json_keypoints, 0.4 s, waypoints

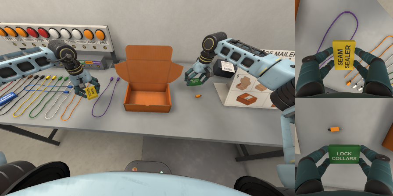R 582 -245 88, 1 0 -100, -18 98 -1, 69, tips 19 -41 131, 19 44 131, -19 43 131, -19 -42 131. L 460 332 92, 1 0 -100, -56 83 0, 44, tips 19 30 131, 19 -30 131, -19 -30 131, -19 30 131. Base. Head 4 53. Camera 128 6 501, 60 4 -80, 6 -100 0
{"right": {"points": [580.6, -244.3, 208.3, 590.2, -288.5, 88.6, 573.8, -201.3, 88.0], "thumb": [18.7, -41.4, 130.8], "index": [18.6, 43.6, 131.4], "middle": [-18.6, 43.1, 131.3], "ring": [-18.6, -42.0, 131.3]}, "left": {"points": [458.8, 331.9, 211.9, 441.5, 358.8, 91.9, 477.6, 305.7, 92.0], "thumb": [18.6, 30.2, 130.7], "index": [18.6, -30.2, 130.8], "middle": [-18.6, -30.2, 130.9], "ring": [-18.6, 30.2, 130.8]}, "base": [0.0, 0.0, 0.000], "head": [0.063, 0.923]}

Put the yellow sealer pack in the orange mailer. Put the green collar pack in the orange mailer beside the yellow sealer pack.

{"right": {"points": [510.8, -233.6, 234.2, 538.0, -259.8, 114.3, 484.4, -207.9, 114.1], "thumb": [18.7, -30.8, 130.0], "index": [18.6, 27.2, 130.4], "middle": [-18.6, 25.8, 130.2], "ring": [-18.6, -27.3, 130.3]}, "left": {"points": [455.5, 205.0, 238.8, 448.1, 228.2, 118.7, 463.1, 180.9, 118.9], "thumb": [18.6, 20.6, 128.8], "index": [18.6, -15.1, 127.7], "middle": [-18.6, -14.4, 126.8], "ring": [-18.6, 13.9, 126.7]}, "base": [0.1, -0.2, -0.001], "head": [0.079, 0.923]}
